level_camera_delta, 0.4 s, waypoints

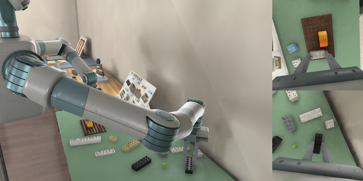R 237 642 860, 0 100 0, 97 0 -24, 29. L -274 647 1303, 0 100 0, -93 0 -36, 62. Base. Camera 675, 0 34 94, 100 0 0

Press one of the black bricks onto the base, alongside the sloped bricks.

R500503501501500499471 L499500499500500500515 B500500500
